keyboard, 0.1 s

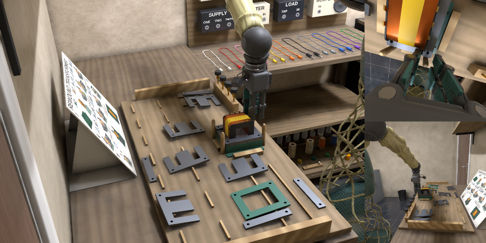R 193 632 1117, 0 100 0, -28 0 96, 26. Camera 728, -3 51 86, 100 5 0

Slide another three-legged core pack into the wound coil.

> a2 r21 s1 e1 z21
